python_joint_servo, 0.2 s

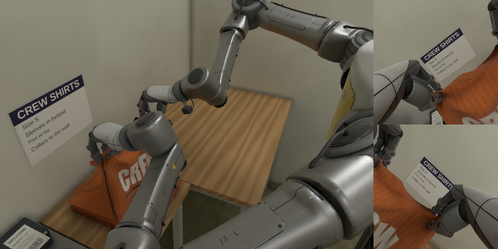R joints 95 40 -109 119 19 -72 114, 656 13 356, 39 0 -92, 90 22 38, 7, tips 16 38 135, 26 61 137, 5 60 137, -12 55 131. L joints 49 62 -63 128 10 -74 84, 657 216 357, 40 0 -92, -92 0 -40, 0, tips 17 -43 134, 26 -59 137, 3 -56 136, -11 -51 131. Torso joints 855. Base. Camera 187 630 854, 39 -73 -56, -89 -47 0
right.servo_j([1.665, 0.697, -1.896, 2.080, 0.332, -1.264, 1.987])
right.gripper.move(0.007)
right.move_thumb(0.016, 0.038, 0.135)
right.move_index(0.026, 0.061, 0.137)
right.move_middle(0.005, 0.060, 0.137)
right.move_ring(-0.012, 0.055, 0.131)
left.servo_j([0.860, 1.086, -1.094, 2.233, 0.176, -1.299, 1.473])
left.gripper.move(0.000)
left.move_thumb(0.017, -0.043, 0.134)
left.move_index(0.026, -0.059, 0.137)
left.move_middle(0.003, -0.056, 0.136)
left.move_ring(-0.011, -0.051, 0.131)
torso.move(0.855)
base.move(0.000, 0.000, 0.000)

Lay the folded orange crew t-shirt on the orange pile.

right.servo_j([1.664, 0.708, -1.897, 2.091, 0.324, -1.262, 1.988])
right.gripper.move(0.000)
right.move_thumb(0.023, 0.083, 0.110)
right.move_index(0.020, 0.033, 0.123)
right.move_middle(0.005, 0.043, 0.128)
right.move_ring(-0.011, 0.050, 0.128)
left.servo_j([0.865, 1.080, -1.096, 2.237, 0.178, -1.311, 1.473])
left.move_thumb(0.023, -0.084, 0.111)
left.move_index(0.019, -0.030, 0.123)
left.move_middle(0.005, -0.042, 0.128)
left.move_ring(-0.011, -0.052, 0.131)
base.move(0.008, 0.030, 0.018)
